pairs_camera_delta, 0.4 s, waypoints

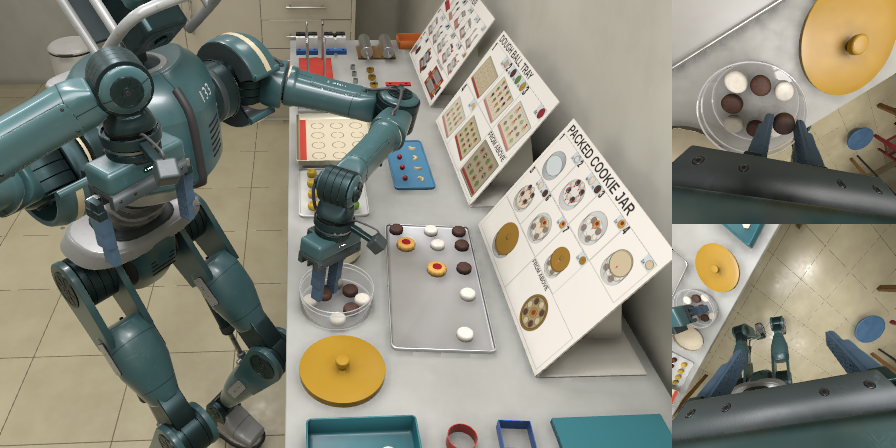R -239 10 796, -1 80 60, -60 48 -65, 110. L -20 118 1106, -12 86 49, -67 30 -68, 29. Base. Camera 821, 1 -80 -60

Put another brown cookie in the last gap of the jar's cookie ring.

R: position x=+0 y=+0 z=+0 | L: position x=-2 y=+27 z=+19 rotation rx=+0.1 ry=+0.0 rz=-0.1 grip=-1 | base forward=+0 left=+0 turn_left=+0.0
